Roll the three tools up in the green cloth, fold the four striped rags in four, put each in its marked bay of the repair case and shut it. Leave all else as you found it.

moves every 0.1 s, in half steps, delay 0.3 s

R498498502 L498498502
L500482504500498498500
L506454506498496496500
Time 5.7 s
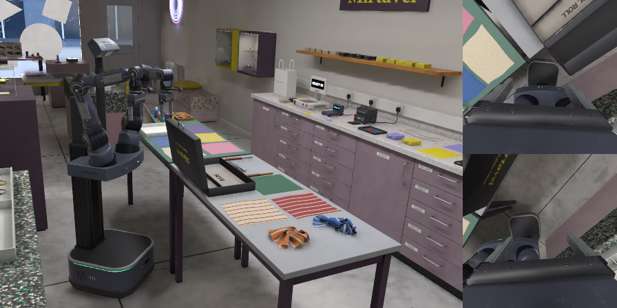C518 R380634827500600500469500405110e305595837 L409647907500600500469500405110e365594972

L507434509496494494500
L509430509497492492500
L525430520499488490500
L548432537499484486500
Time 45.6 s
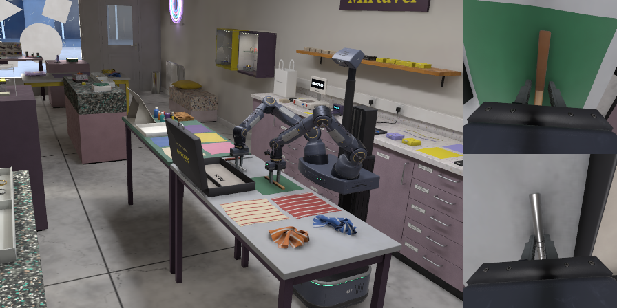C518 R521729911500600500412500452018e568637965 L571728849500600500590500543035e623621815

R506480496 L504476498
R511462491 L506452494
R521448481 L515432483
R534448474 L528428470
R547464463502502500500 L545440453
R555482456 L558458442e571470463
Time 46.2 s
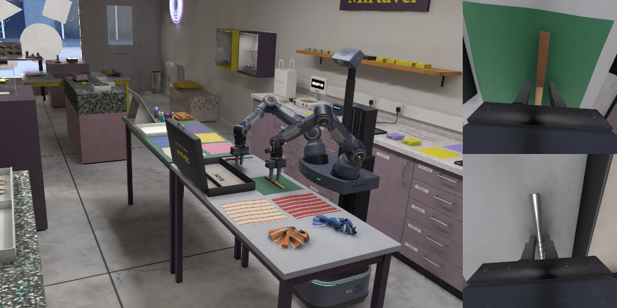C518 R521727910500600500412500452017e569635965 L571725848500600500590500543035e626619815

R561494452500502500500 L565466434
R561496452e499492484 L565468434
R561498454500502500500 L564470436
R559498454 L564470436
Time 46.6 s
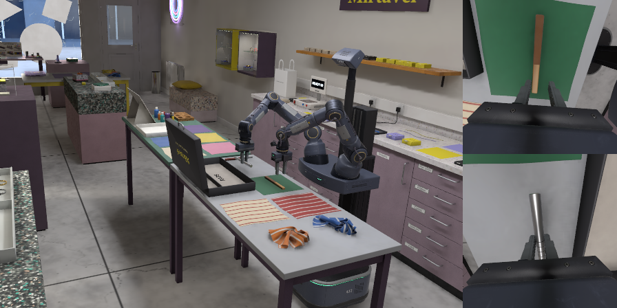C518 R530718903500600501412500453017e572629962 L579711839500600500590500543035e639611809

R559496452500502500500 L562470436
R559496454 L562470438
R559498454498502500500 L558474442
R559498456 L549476451
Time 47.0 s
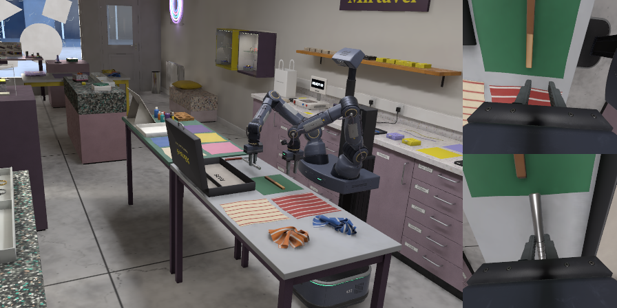C518 R543718893500600500411500454017e572627958 L592705826500600500590500543035e656605805

R559498454500502498500 L539480461
R557496454e493502461 L530484470
R557498454500502500500e493502461 L519492483
R555498452e495502458 L508498497500500500500
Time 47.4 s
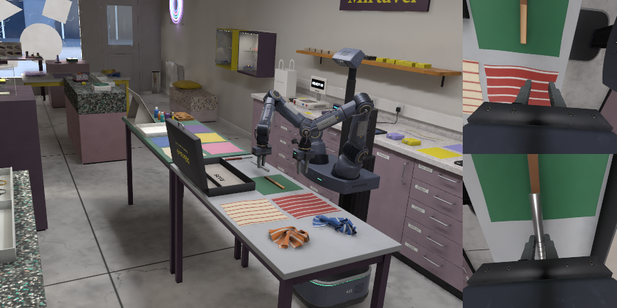C518 R555718883500600500410499456017e572624951 L604699813500600500590500543035e672601806

R552500447e493504449
R544502441
R538502436 L500498500
R534504436500502500500
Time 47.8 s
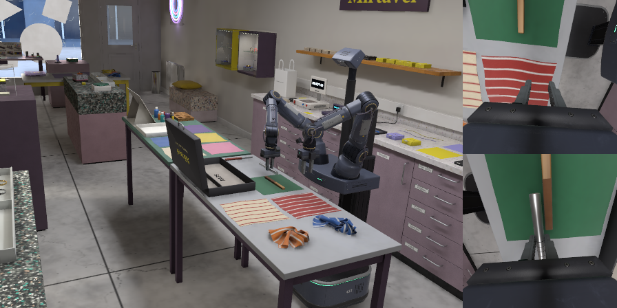C518 R566718873500600500410500457017e571624943 L608697809500600500590500543035e676599808

R534506436
R532510440
R525524456
R516536473e490528465
